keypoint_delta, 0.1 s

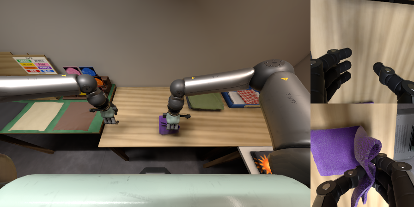R 100 615 298, 1 100 -4, 0 -4 -100, 0, tips 0 -4 142, 23 12 147, 0 14 150, -23 11 147. L -262 584 339, 0 99 14, 1 -14 99, 36, tips 0 28 145, 23 -26 147, 0 -26 146, -23 -26 147. Base. Head 0 52. Camera 1487, 0 79 61, 100 0 0

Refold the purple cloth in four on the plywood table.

R501505515498500491498499491t500519488i500499500m500474489 L500500500500501496500500505t500500500i500500500m500499500r500500500 B500500500
